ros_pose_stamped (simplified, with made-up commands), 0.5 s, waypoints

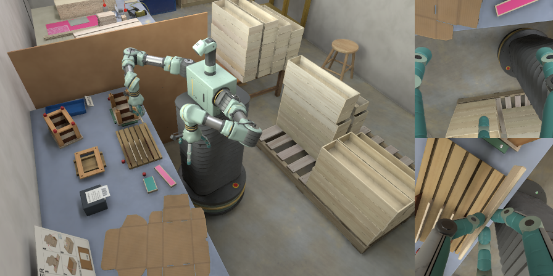R 416 -218 160, 0 0 -100, -99 17 0, 13, tips 0 -6 146, 15 10 147, -16 10 147. L 382 355 319, 0 0 -100, 24 -97 0, 142, tips 0 82 147, 71 -41 147, -71 -41 147. Base. Camera 911 1228 1444, -40 -57 -72, -82 58 0
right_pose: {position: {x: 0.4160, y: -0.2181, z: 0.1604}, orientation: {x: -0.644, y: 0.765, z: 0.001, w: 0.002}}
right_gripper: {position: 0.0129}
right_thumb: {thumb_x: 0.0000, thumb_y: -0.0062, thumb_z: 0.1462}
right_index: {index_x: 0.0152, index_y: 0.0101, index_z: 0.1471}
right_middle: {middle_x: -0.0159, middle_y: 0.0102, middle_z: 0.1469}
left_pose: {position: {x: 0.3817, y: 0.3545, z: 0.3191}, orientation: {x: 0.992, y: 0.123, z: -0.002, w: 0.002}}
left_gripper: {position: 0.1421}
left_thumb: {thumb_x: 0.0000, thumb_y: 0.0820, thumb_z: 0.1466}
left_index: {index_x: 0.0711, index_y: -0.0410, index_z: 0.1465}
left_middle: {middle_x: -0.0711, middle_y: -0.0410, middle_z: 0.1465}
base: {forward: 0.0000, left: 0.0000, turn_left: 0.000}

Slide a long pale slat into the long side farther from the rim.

right_pose: {position: {x: 0.3836, y: -0.4110, z: 0.2222}, orientation: {x: -0.643, y: 0.766, z: 0.000, w: -0.001}}
right_gripper: {position: 0.0006}
right_thumb: {thumb_x: 0.0000, thumb_y: 0.0052, thumb_z: 0.1402}
right_index: {index_x: 0.0078, index_y: 0.0001, index_z: 0.1419}
right_middle: {middle_x: -0.0070, middle_y: 0.0010, middle_z: 0.1411}
left_pose: {position: {x: 0.3817, y: 0.3535, z: 0.3195}, orientation: {x: 0.992, y: 0.122, z: -0.002, w: 0.001}}
